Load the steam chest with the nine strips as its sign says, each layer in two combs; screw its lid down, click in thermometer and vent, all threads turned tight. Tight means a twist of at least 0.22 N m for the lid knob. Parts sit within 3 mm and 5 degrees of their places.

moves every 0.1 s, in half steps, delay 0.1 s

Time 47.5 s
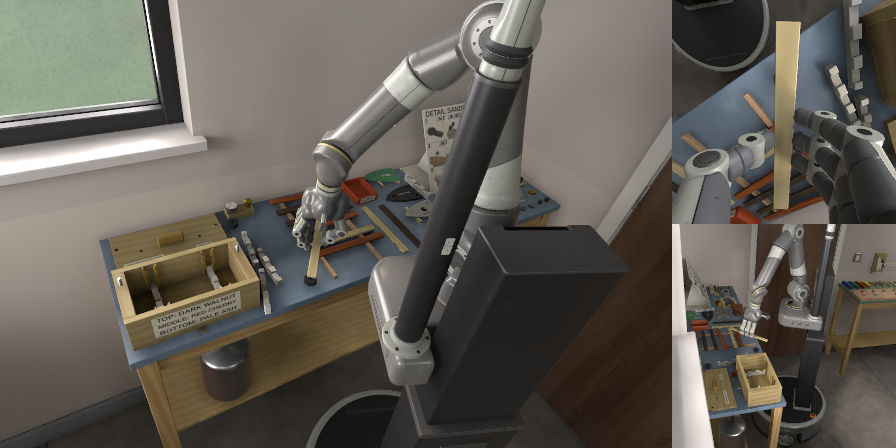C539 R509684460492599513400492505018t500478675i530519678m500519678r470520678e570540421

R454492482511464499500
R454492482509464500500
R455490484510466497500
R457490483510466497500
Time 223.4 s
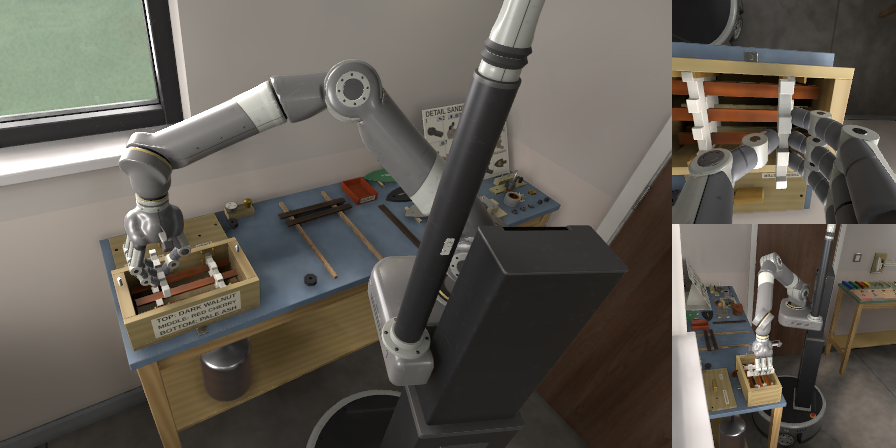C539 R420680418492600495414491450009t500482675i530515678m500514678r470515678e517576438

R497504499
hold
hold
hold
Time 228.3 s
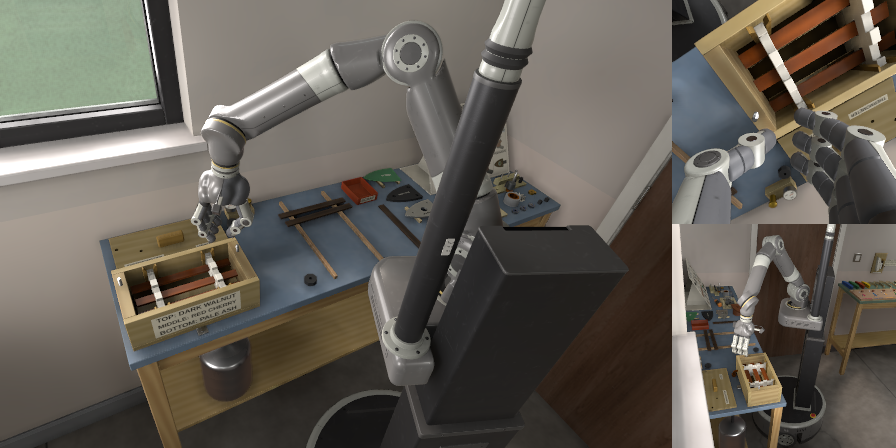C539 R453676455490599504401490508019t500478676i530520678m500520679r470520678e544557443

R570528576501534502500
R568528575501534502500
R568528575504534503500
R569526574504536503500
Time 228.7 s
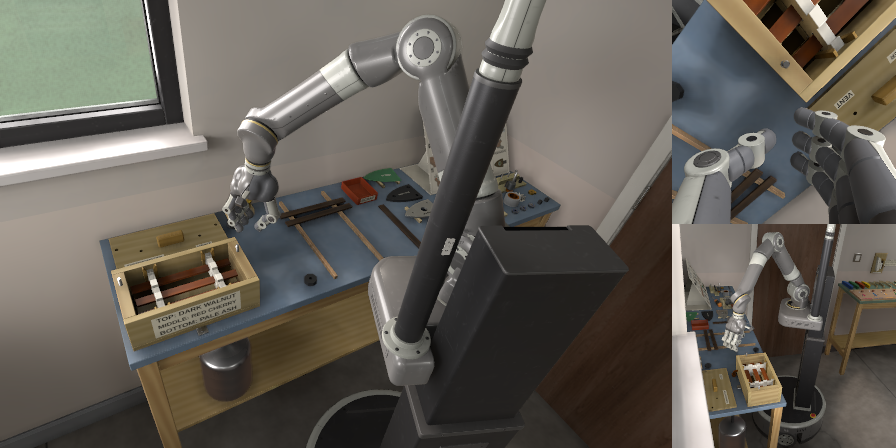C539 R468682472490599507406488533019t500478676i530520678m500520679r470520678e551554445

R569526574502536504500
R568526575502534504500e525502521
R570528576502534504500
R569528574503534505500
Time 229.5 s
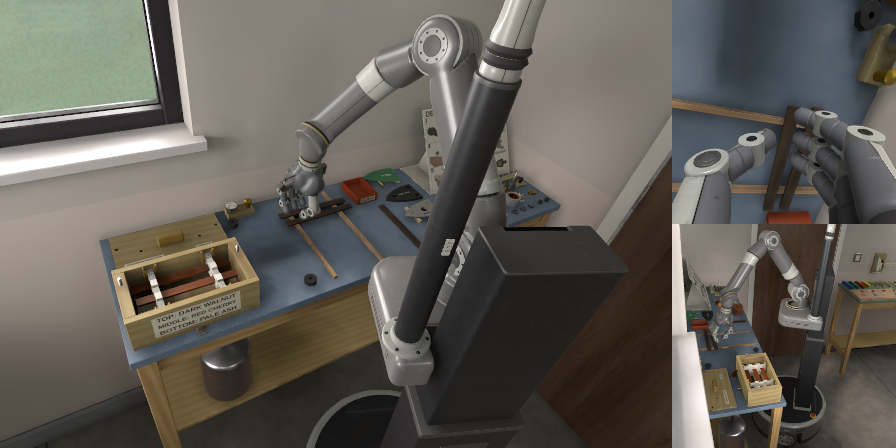C539 R500695507489598516439481577019t500478676i530520678m500520679r470520678e561556454

R537514539501518502500
R518506520501510502500
R506502506
hold
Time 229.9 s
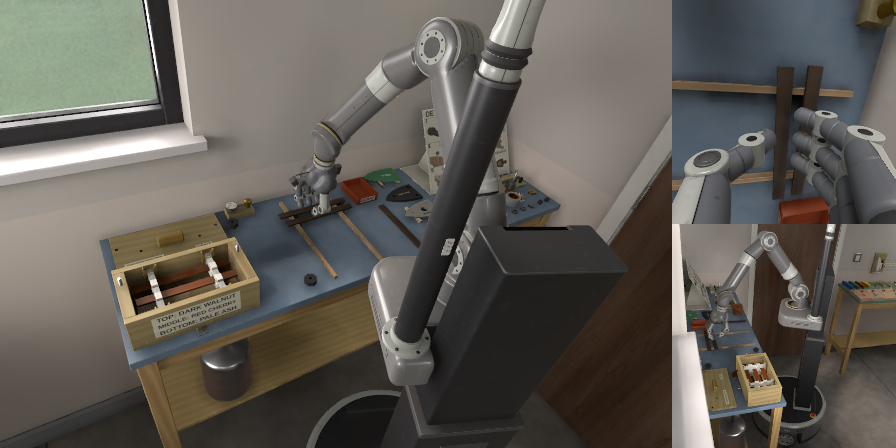C539 R506698514489598517449479583019t500478676i530520678m500520679r470520678e562557457

R500500500
R504500503t500496500i500504500m500503500r500504500
R517506511t500494500i500506500m500505500r500506500
R534516520i500505500r500505500
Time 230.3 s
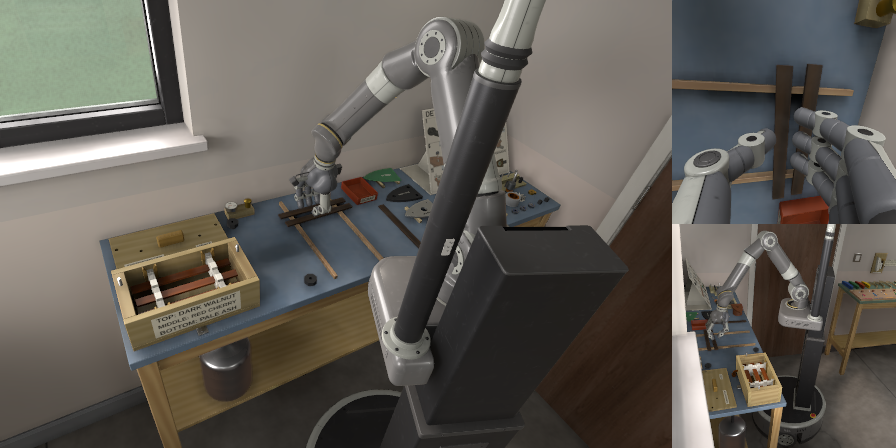C539 R507698514489598518449479583020t500478676i530521678m500521679r470521678e562557456

R537528523
R530536518
R514536509
R504534503
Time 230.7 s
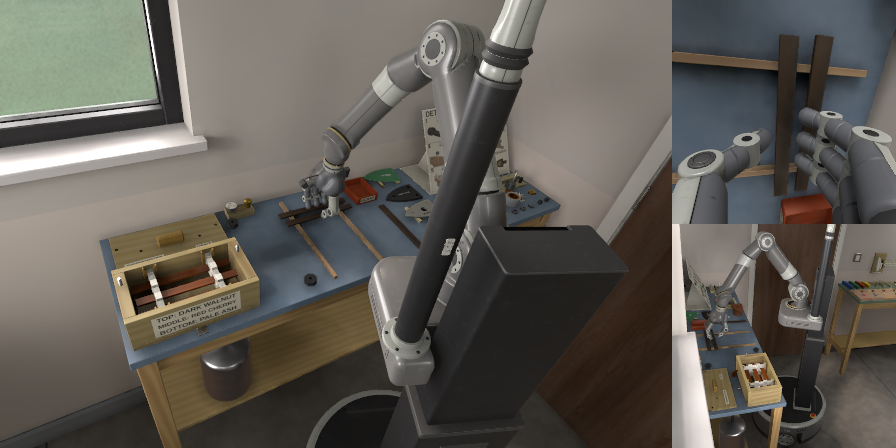C539 R513704518489598518449479583030t500473676i530525678m500525679r470525678e564559461

R500520500496500497500
R502508499492500493500
R502502499489500492500
R500504500490500494500
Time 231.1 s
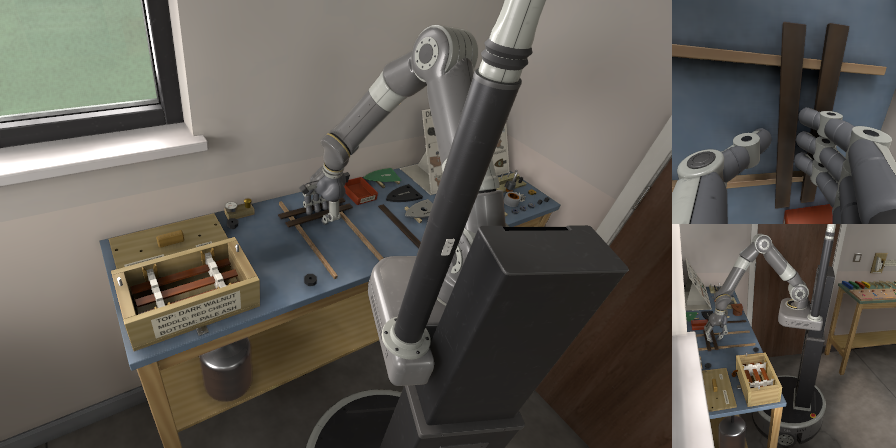C539 R514708519491599515448483584030t500473676i530525678m500525679r470525678e563563464

R500502500494500497500
hold
hold
Rt500504500i500495500m500494499r500495500
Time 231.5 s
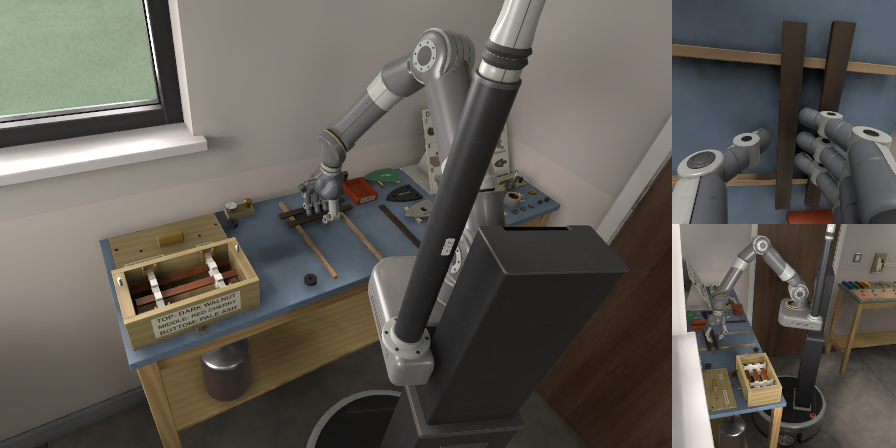C539 R514709518494599510448489585030t500473676i530525678m500525679r470525678e563565466

Rt500505500i500494500
Rm500494500r500495500
Rt500505500i500494500m500495500r500494500
Rt500499500i500494500m500495500r500495500
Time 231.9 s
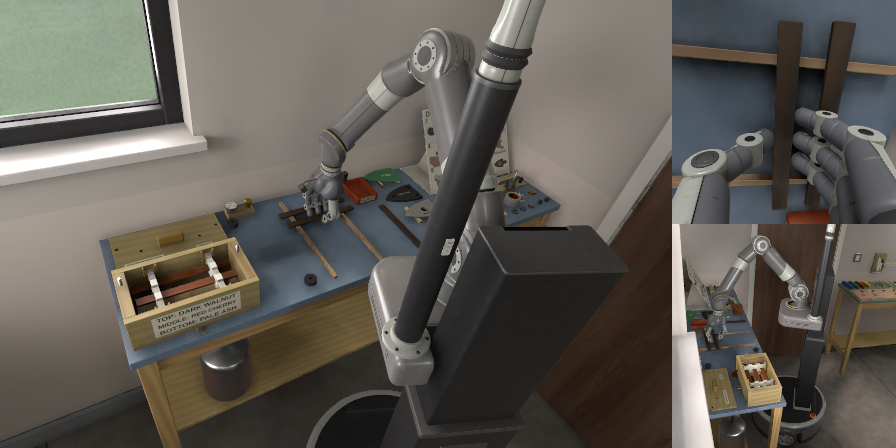C539 R514709518494599510448489585021t500476676i530520678m500520678r470521678e563565466

Rt500499500i500499500m500500499r500494500
Rt500503499i500499499m500498499r500499499
Rt500508498i500499499m500498499r500499499
Rt500511497i500497499m500496499
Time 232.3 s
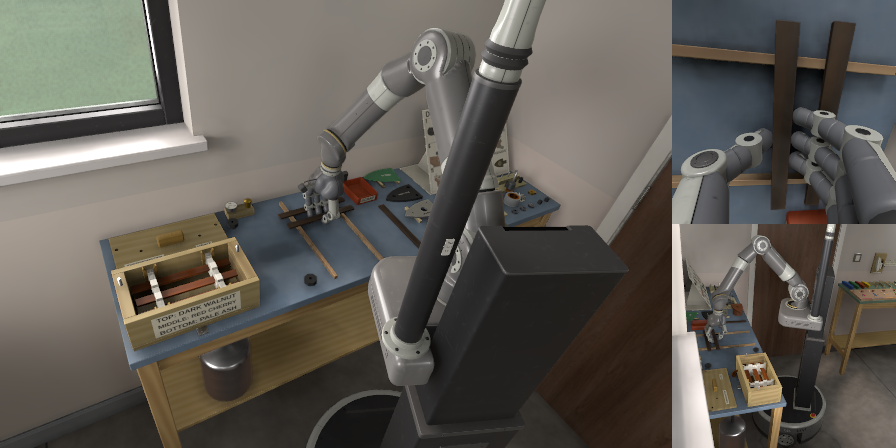C539 R514709518494599510448489585020t500476676i530519678m500518678r470518678e563564466

R500492500t500509497i500496499r500498499
R500482500m500495498r500496498
R500470500i500495498
R502462499
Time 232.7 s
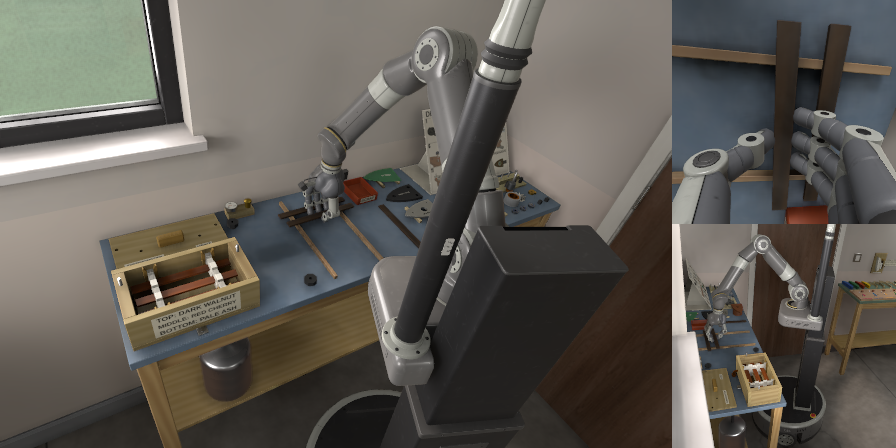C539 R514706518494599510448489585018t500478676i530519679m500519678r470519678e564564466

R500458500
R499460498
R500476500
hold
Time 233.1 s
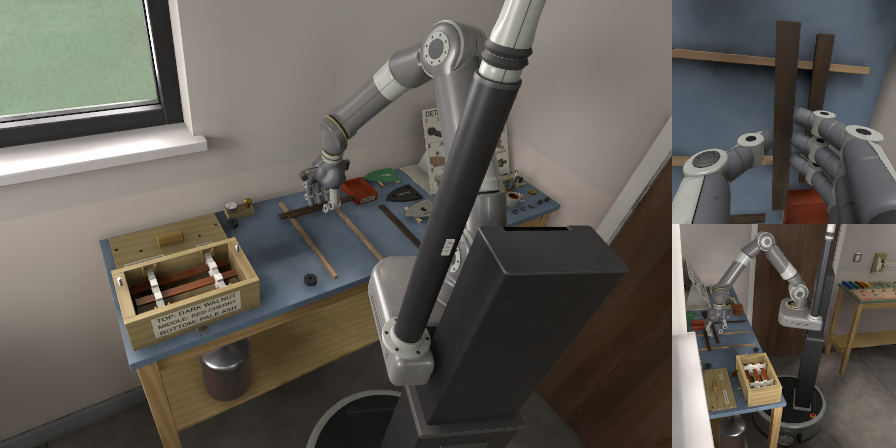C539 R514698518494599510448488585018t500477676i530518678m500518678r470518678e566559461

hold
hold
R492482493
R479464486503500501500
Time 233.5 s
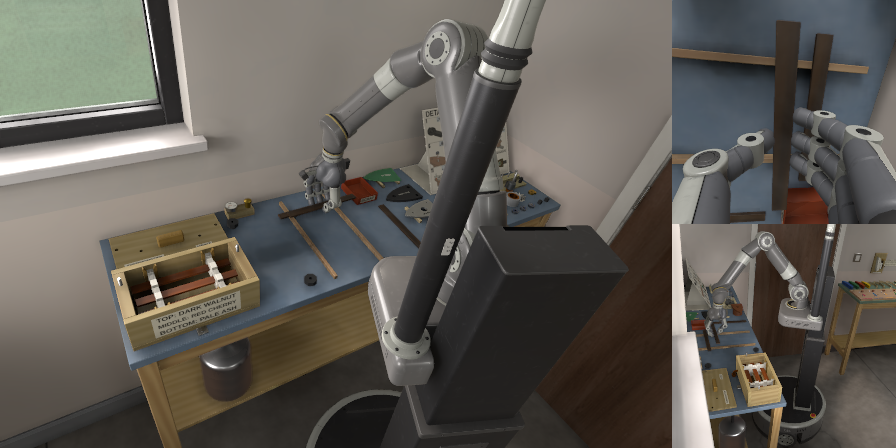C539 R514697518494599510448489585018t500477676i530518678m500518678r470518678e567559461

R454462473506500503500
R430468458507500505500
R415476448510502506500
R412480443510502506500
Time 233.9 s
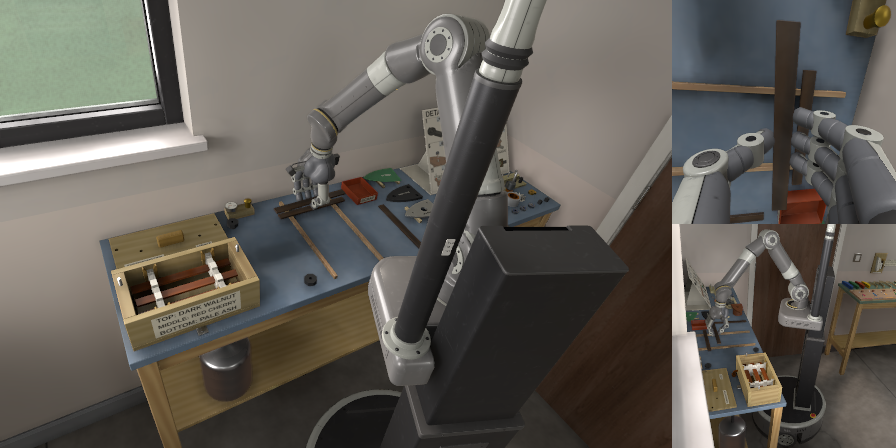C539 R502690511491599514449483584018t500477676i530518678m500518678r470518678e564555454

R416482436510500506500
R420482432511500508500
R423484425511500508500
R426484422510500506500
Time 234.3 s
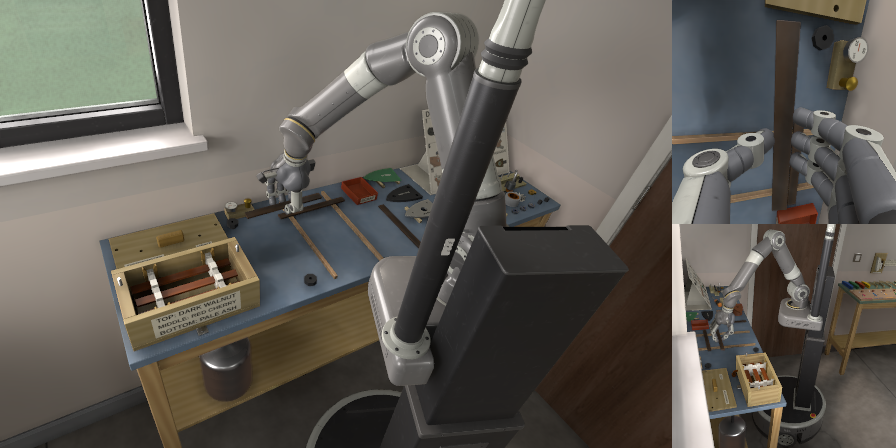C539 R484686497487597522450474583018t500477676i530518678m500518678r470518678e555552444

R430486420510502506500
R430484420510500506500e470494453
R430482417510500506500e474496455
R433484418510500506500e472498452
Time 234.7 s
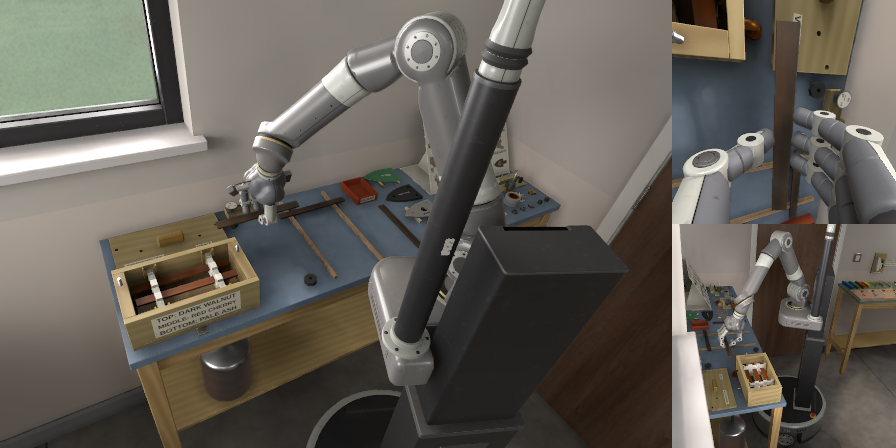C539 R468682480483594530452466581018t500477676i530518678m500518678r470518678e548550433

R435486417510500506500
R436486414508502507500
R436484414508502507500
R436484414510500506500
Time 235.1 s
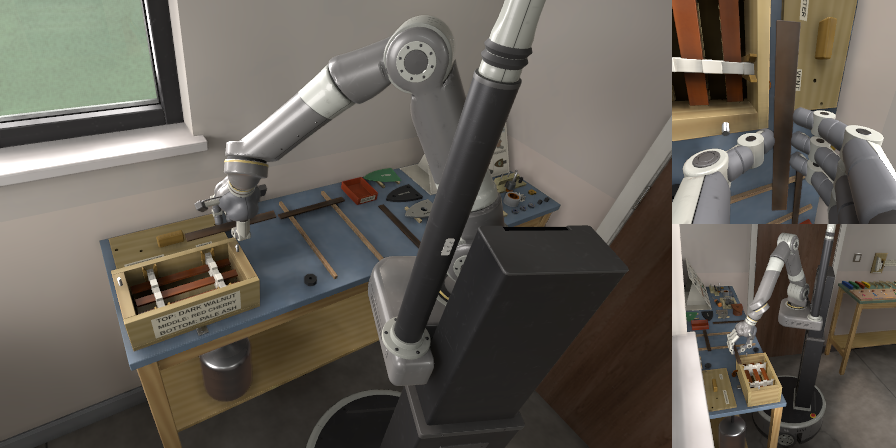C539 R453679461479591536455458579018t500477676i530518678m500518678r470518678e541551422

R436486414511500508500
R437488416511500508500
R437492418510500506500
R441498425507500505500
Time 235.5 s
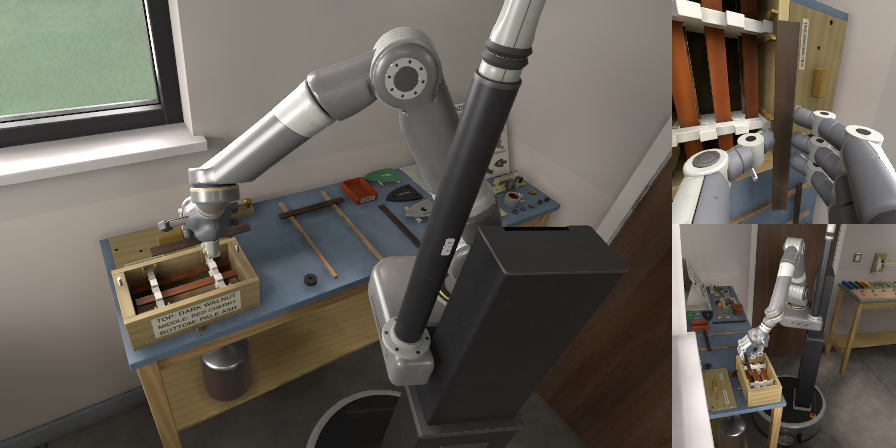C539 R439676443474586543457450575018t500477676i530518678m500518678r470518678e534553412

R456510444506500503500
R475520466505500504500
R490516485
hold
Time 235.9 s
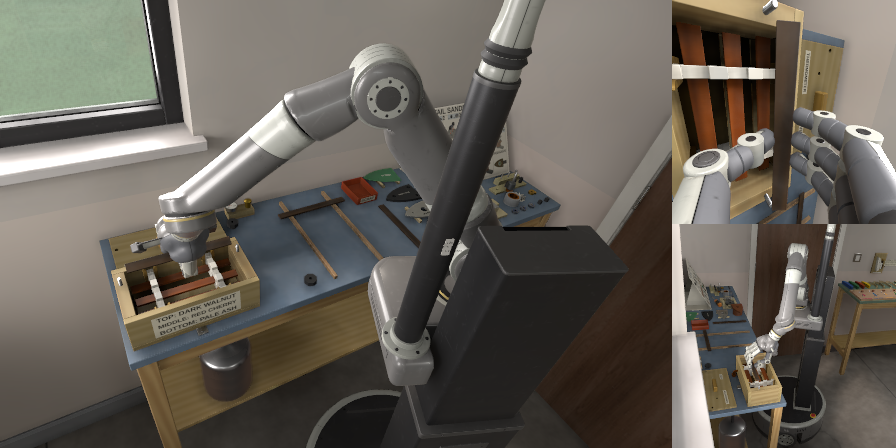C539 R430679432472584547459445573018t500477676i530518678m500518678r470518678e526558405

hold
hold
R499512503503500501500t500509497i500497499m500495499r500497500
R497526506506500503500
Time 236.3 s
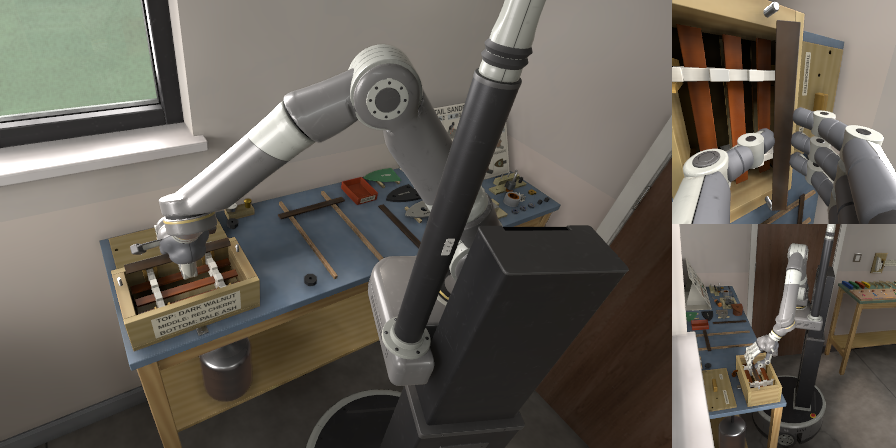C539 R430679432472584547459445573018t500477676i530518678m500518678r470518678e526558405

R497534506
R497534506
R499530507
R498526505
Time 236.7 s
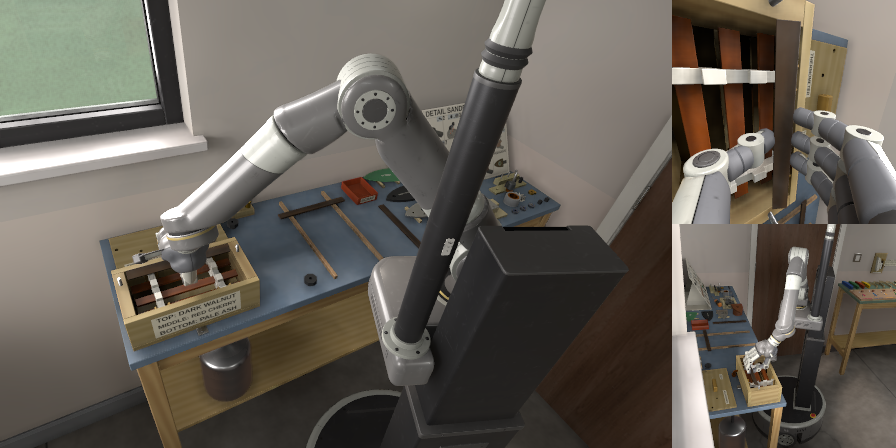C539 R429686434471582549460443572018t500477676i530518678m500518678r470519679e522562403

R499520503
R500516500499500498500
R500512500496500497500
R502510499495500498500
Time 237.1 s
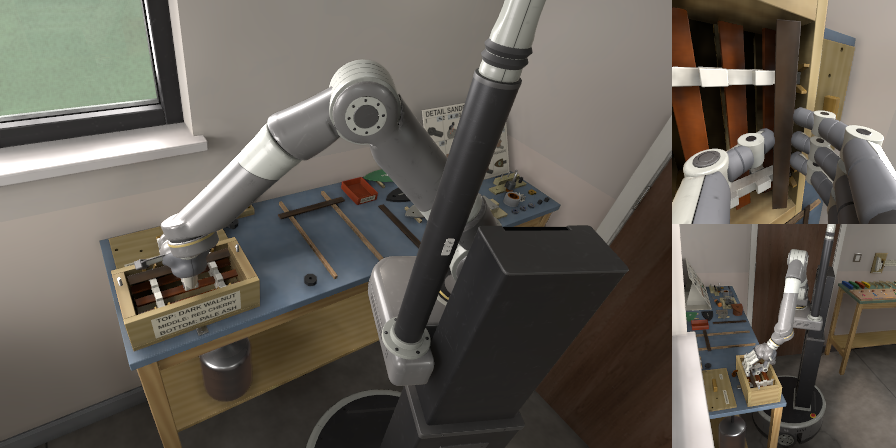C539 R429691434472583549459444572018t500477676i530518678m500518678r470519679e520564403

hold
R500500500499500498500
R500500500
hold
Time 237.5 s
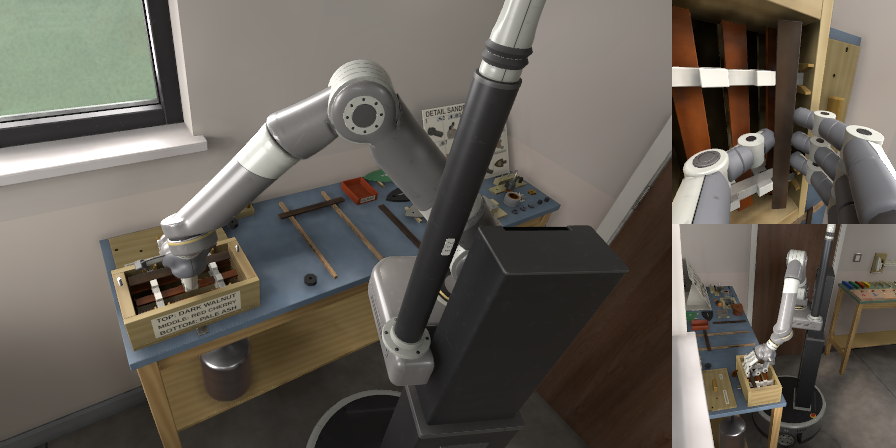C539 R429691434472584547459445573018t500478676i530519678m500518678r470519679e519565404

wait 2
R502500499t500504498i500498499m500497499r500498499
Rt500501500i500499500m500499500r500499500
R503502496t500498500i500501500m500502500r500502500
R503500496t500497500i500503500m500503500r500503500
R503498496t500496500i500504500m500503500r500504500
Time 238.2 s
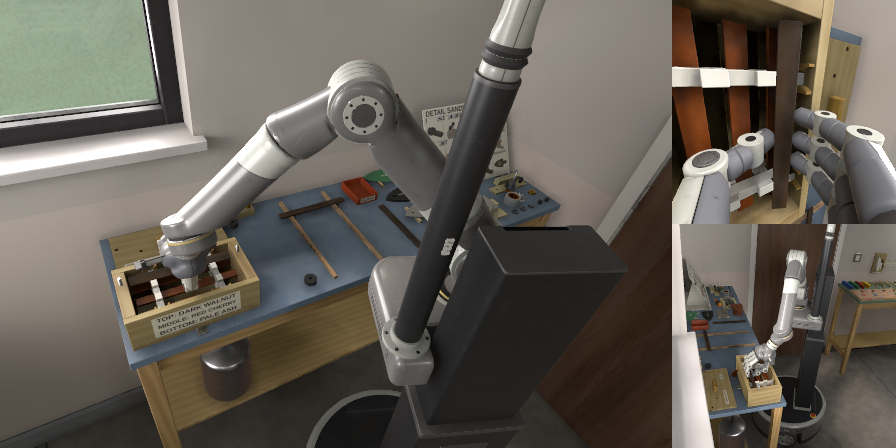C539 R429692434472584547459445573020t500477676i530520678m500520678r470520679e519565404

R501494497t500498500m500502500
R501490497m500502500
R504486498i500501500r500502500
hold
